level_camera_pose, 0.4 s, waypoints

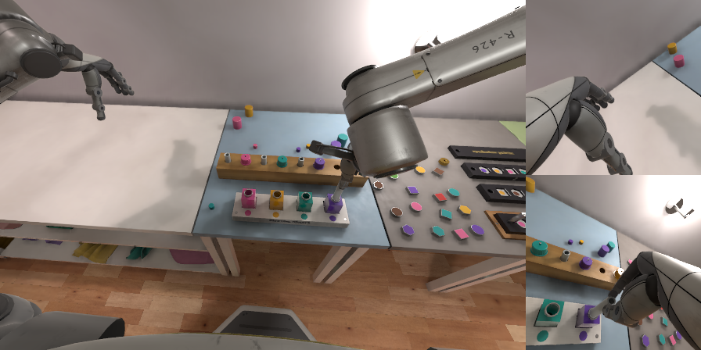R 196 389 307, 0 100 0, 45 0 89, 3, tips 16 37 134, 17 65 135, 7 48 68, -12 46 60. L -397 305 508, 0 100 0, -7 0 -100, 104, tips 9 10 133, 25 -112 135, 6 -113 135, -11 -113 131. Base. Camera 539, 0 77 64, 100 0 0
R549597327500600500545500589003t500500500i500500500m500500500r500500500 L401576377500600500493500400104t500500500i500500500m500500500r500500500 B500500500

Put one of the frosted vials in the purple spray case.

R549609326500600500545500589000t501512497i502488496m500499501
